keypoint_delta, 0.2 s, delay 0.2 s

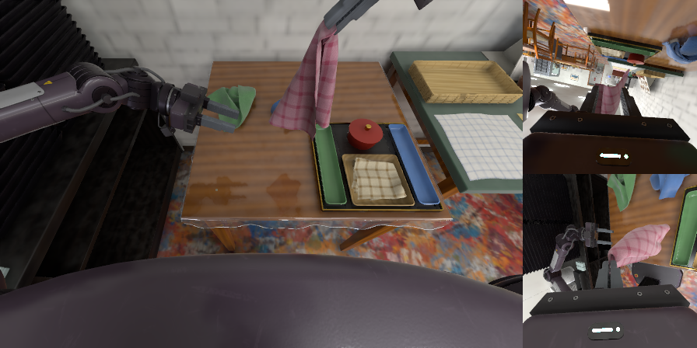R 101 139 321, -62 78 9, 79 62 2, 2. L -69 357 348, 94 30 -14, 10 13 99, 40. Base. Head 0 60. Camera 1248, 0 87 50, 100 0 0

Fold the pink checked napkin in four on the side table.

R500500500496497500503503500 L500500500 B500500500
